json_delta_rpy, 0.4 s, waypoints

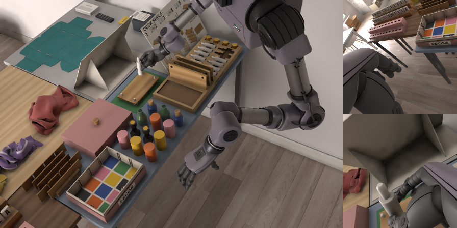R 315 -490 150, 81 39 -44, 24 -90 -36, 9, tips 16 30 124, 22 63 125, 5 45 63, -12 43 56, -28 40 51. L 333 300 322, -6 7 -100, -99 13 7, 96, tips 15 12 123, 26 -105 124, 5 -106 125, -16 -106 122, -40 -102 103. Base. Camera 564 931 1377, -17 -65 -75, -93 35 -9

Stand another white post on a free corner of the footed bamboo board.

{"right": {"position": {"x": 102.5, "y": 13.6, "z": -21.7}, "rotation": {"roll": -16.6, "pitch": 4.1, "yaw": -15.5}, "grip": 0.00, "thumb": {"thumb_x": 2.3, "thumb_y": 16.1, "thumb_z": -5.1}, "index": {"index_x": -1.0, "index_y": -16.0, "index_z": -6.0}, "middle": {"middle_x": 0.0, "middle_y": 0.0, "middle_z": -0.1}, "ring": {"ring_x": 0.1, "ring_y": 0.1, "ring_z": 0.0}, "little": {"little_x": 0.4, "little_y": -0.8, "little_z": 0.7}}, "left": {"position": {"x": 0.0, "y": 0.5, "z": 0.1}, "rotation": {"roll": -0.1, "pitch": 0.0, "yaw": 0.0}, "thumb": {"thumb_x": 0.0, "thumb_y": -0.1, "thumb_z": 0.0}}, "base": {"forward": 0.0, "left": -0.2, "turn_left": 0.0}}
